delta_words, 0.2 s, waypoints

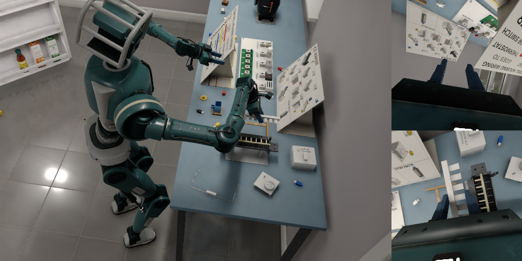R 367 1192 1099, 49 87 -6, -13 0 -99, 37. L 186 1102 1386, 89 41 21, -23 0 97, 44. Base. Camera 1371, 5 76 64, 100 -6 0

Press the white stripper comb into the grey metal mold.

R left 16 up 4 near 46 tipaway 0 close 36 L right 0 tipaway 0
